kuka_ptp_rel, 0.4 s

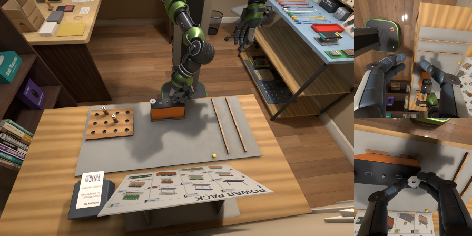R joints -15 20 62 -38 -83 -84, 576 -153 126, -1 5 -100, -24 97 5, 18, tips 0 -18 144, 12 16 146, -12 18 147. L joints -21 -5 123 -13 -79 -161, 454 104 306, 0 -1 -100, 100 0 0, 30, tips 0 24 145, 12 -23 146, -12 -23 147. Torso joints 840. Base. Camera 1040 -245 688, -54 9 -84, 11 99 3

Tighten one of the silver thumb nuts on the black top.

R: PTP_REL {A1 3.58, A2 9.80, A3 -16.13, A4 19.29, A5 -16.51, A6 44.50}
R: GRIP(2.7)
R: SET_thumb({thumb_x 0.0, thumb_y 1.2, thumb_z 0.0})
L: GRIP(29.7)
